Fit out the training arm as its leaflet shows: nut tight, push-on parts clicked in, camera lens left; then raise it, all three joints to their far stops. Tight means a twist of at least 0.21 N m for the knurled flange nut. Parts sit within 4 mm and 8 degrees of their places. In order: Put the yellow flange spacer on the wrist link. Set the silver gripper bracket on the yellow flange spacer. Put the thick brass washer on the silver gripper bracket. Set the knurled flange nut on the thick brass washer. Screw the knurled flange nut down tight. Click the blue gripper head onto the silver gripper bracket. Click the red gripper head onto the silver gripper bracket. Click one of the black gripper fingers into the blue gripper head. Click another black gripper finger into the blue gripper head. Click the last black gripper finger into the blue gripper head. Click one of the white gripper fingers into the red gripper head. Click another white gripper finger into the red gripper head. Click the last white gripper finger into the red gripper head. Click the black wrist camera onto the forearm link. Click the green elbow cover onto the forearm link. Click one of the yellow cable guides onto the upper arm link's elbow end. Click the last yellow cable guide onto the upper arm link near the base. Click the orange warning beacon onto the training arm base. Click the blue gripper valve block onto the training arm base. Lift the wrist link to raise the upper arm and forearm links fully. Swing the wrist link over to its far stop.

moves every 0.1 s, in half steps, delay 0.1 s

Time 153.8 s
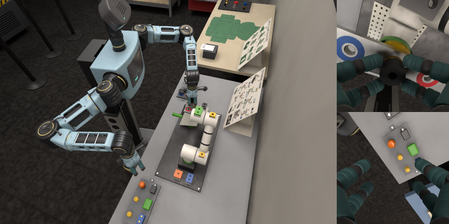C553 R449706330500600500562500421058t518463631i519537631m481537631r481463631e374658345 L523736445501600500513500401022t519519609i519481609m481481609r481519609e515663520

L498498502500358500500
L498498502500358500500
L498500502500358500500
L500500502500360500500
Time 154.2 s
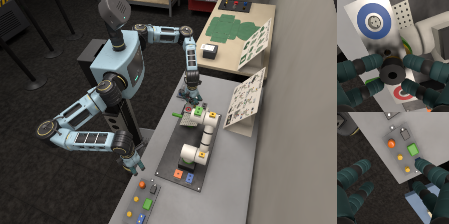C553 R449706330501600500562500421058t518463631i519537631m481537631r481463631e374658345 L522736445500600501581500442022t519519609i519481609m481481609r481519609e514665520

L500500502500360500500
L498500502500360500500
L498498502500358500500t500495500i500505500m500505500r500495500
L498500502500358500500
